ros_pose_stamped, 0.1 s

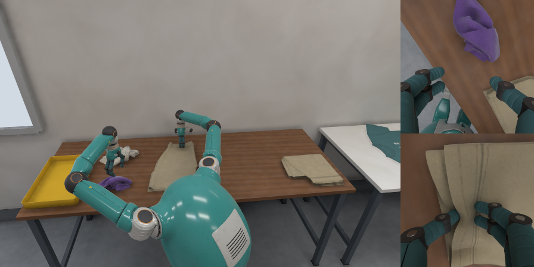R 554 -504 822, -7 8 -99, -69 71 10, 20, tips 0 -19 145, 12 18 147, -12 17 146. L 513 61 975, 1 0 -100, 25 -97 1, 65, tips 0 42 146, 12 -40 147, -12 -40 147. Base. Camera -531 646 1877, 53 -67 -52, -78 -62 0
right_pose: {position: {x: 0.5543, y: -0.5044, z: 0.8220}, orientation: {x: 0.375, y: -0.925, z: -0.048, w: 0.018}}
right_gripper: {position: 0.0199}
right_thumb: {thumb_x: 0.0000, thumb_y: -0.0193, thumb_z: 0.1446}
right_index: {index_x: 0.0115, index_y: 0.0182, index_z: 0.1466}
right_middle: {middle_x: -0.0115, middle_y: 0.0173, middle_z: 0.1463}
left_pose: {position: {x: 0.5128, y: 0.0607, z: 0.9747}, orientation: {x: 0.992, y: 0.127, z: 0.006, w: 0.002}}
left_gripper: {position: 0.0648}
left_thumb: {thumb_x: 0.0000, thumb_y: 0.0417, thumb_z: 0.1458}
left_index: {index_x: 0.0115, index_y: -0.0404, index_z: 0.1465}
left_middle: {middle_x: -0.0115, middle_y: -0.0402, middle_z: 0.1467}
base: {forward: 0.0000, left: 0.0000, turn_left: 0.000}

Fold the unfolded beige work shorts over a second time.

right_pose: {position: {x: 0.5544, y: -0.5033, z: 0.8191}, orientation: {x: 0.376, y: -0.925, z: -0.049, w: 0.018}}
right_gripper: {position: 0.0203}
right_thumb: {thumb_x: 0.0000, thumb_y: -0.0198, thumb_z: 0.1448}
right_index: {index_x: 0.0115, index_y: 0.0181, index_z: 0.1466}
right_middle: {middle_x: -0.0115, middle_y: 0.0172, middle_z: 0.1464}
left_pose: {position: {x: 0.5128, y: 0.0606, z: 0.9747}, orientation: {x: 0.992, y: 0.127, z: 0.006, w: 0.002}}
left_gripper: {position: 0.0647}
left_thumb: {thumb_x: 0.0000, thumb_y: 0.0419, thumb_z: 0.1458}
left_index: {index_x: 0.0115, index_y: -0.0401, index_z: 0.1469}
left_middle: {middle_x: -0.0115, middle_y: -0.0406, middle_z: 0.1467}
base: {forward: 0.0002, left: 0.0000, turn_left: 0.000}
